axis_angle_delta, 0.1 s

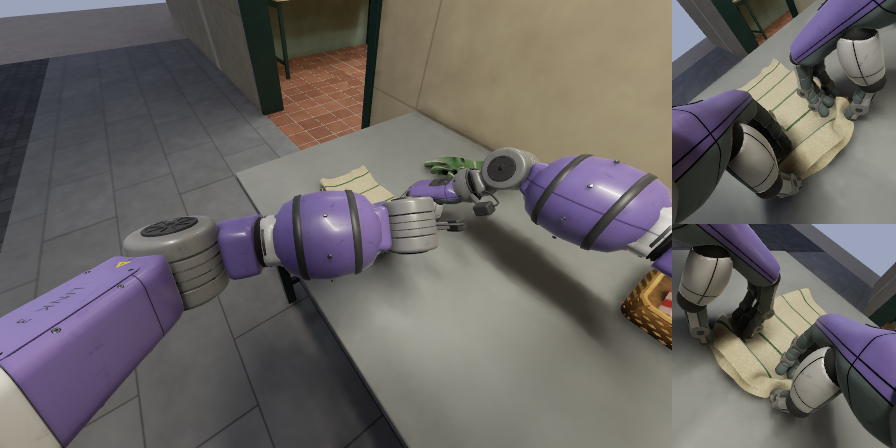R 574 -178 14, -4 10 -99, 62 78 6, 19, tips 16 33 123, 21 66 125, 4 68 124, -12 62 122. L 525 -103 16, 8 -9 -99, -97 -25 -5, 33, tips 15 -23 124, 21 -70 125, 4 -70 125, -12 -71 122. Base. Head 0 49. Camera 178 1 462, 66 0 -75, 0 -100 0

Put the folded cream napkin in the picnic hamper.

right position: -0.1 -0.1 -0.4; rotation: -0.36 0.93 0.06 0.4; gripper: 2.2; thumb: 0.0 -0.4 0.1; index: 0.0 0.0 0.0; middle: 0.0 -0.1 0.1; ring: 0.0 -0.1 0.0
left position: -0.1 0.0 -0.5; rotation: 0.95 0.17 -0.27 0.2; gripper: 4.1; thumb: 0.0 0.8 0.1; index: 0.0 0.0 0.0; middle: 0.0 -0.1 0.0; ring: 0.0 0.0 -0.1
base: 0.0 0.0 0.0
